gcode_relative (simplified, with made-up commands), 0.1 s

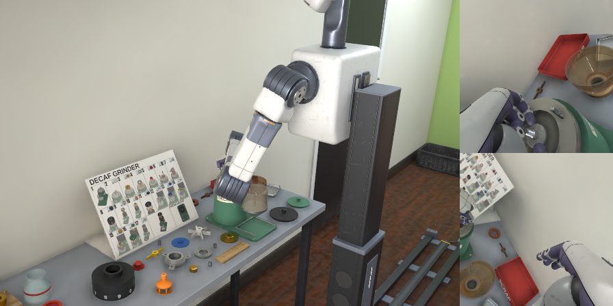R 450 -300 396, 0 0 -100, 87 50 0, 96, tips 15 -12 123, 21 106 124, 4 106 125, -13 107 122, -28 104 102. L 451 -26 183, -1 -1 -100, -86 51 0, 15, tips 16 -25 107, 17 -67 108, 6 -45 63, -10 -43 56, -22 -42 51. Base. Camera -642 1353 961, 58 -73 -36, -77 -63 3

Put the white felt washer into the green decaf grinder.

T2 G91 G1 X0.0 Y0.0 Z0.0 A0.0 B0.0 C0.0 S0.2
